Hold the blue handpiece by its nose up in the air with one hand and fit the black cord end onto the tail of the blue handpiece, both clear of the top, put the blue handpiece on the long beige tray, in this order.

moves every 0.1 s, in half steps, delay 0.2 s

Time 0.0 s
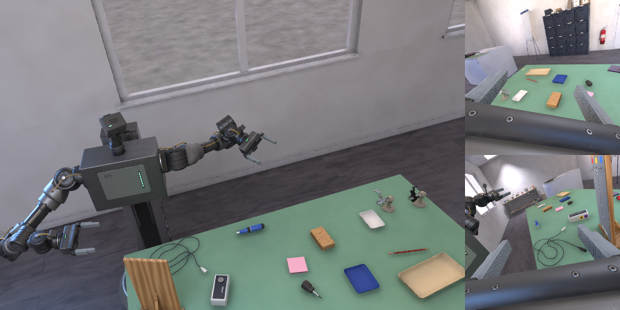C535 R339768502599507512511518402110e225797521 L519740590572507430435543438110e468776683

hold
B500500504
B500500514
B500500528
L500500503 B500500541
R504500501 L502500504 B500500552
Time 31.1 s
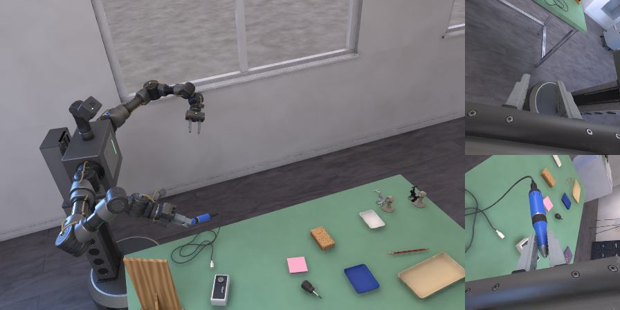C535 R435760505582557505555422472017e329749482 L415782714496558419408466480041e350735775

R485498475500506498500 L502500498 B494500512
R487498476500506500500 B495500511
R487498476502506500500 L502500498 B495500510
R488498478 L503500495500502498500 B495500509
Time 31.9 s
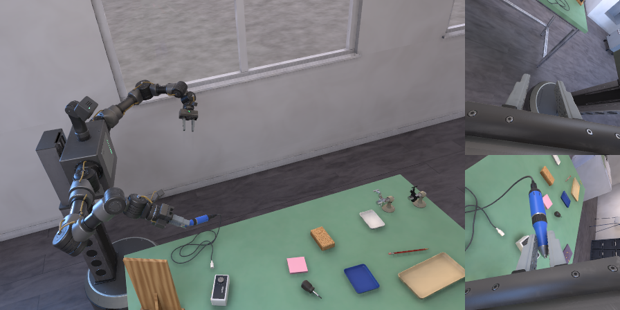C535 R433760503583556504555421471017e326749482 L406782721501558418409466475041e338736777

R490498485500502498500 L501500496 B497500505
R490498487502504498500 L503498495500502500500 B498500504
R490498489 L501498496 B499500503
R495498493 L503500496
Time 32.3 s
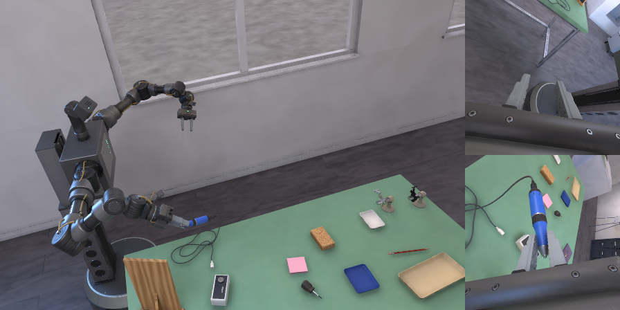C535 R432760502583556503555422470017e325748482 L404782722501558418409466474041e335735777

R495498495 L503502496 B499500501
R495498495500502500500
R493496495 L500498498500502500500
hold
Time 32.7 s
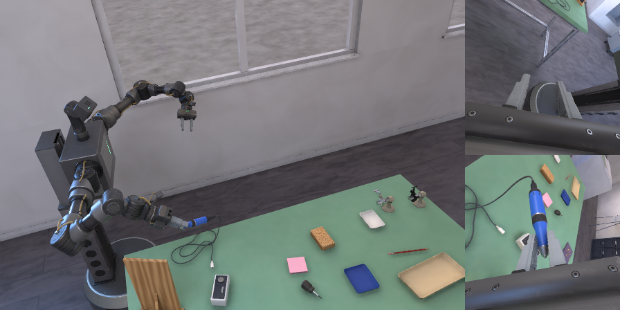C535 R432760501582557503555422470017e324748482 L404782721501558418410466474041e335735777

hold
R500500500 L500502500
L500500500
hold
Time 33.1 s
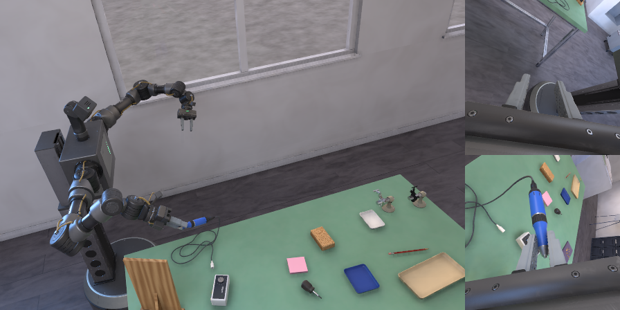C535 R431760501582557502555422470017e323748482 L405782721501558418409466475041e336735777

R500498502 L498500500
hold
hold
R498498500
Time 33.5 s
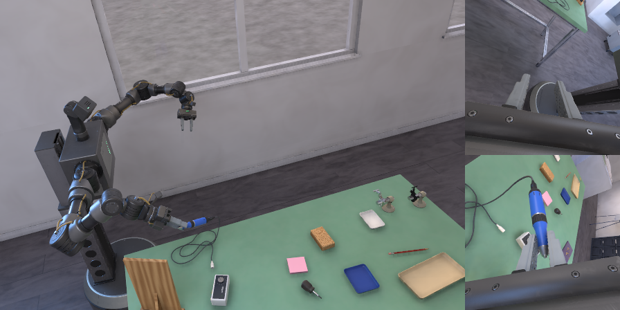C535 R431760501582557502555422470017e323748482 L404782721501558419409466475041e336735777

hold
hold
hold
hold
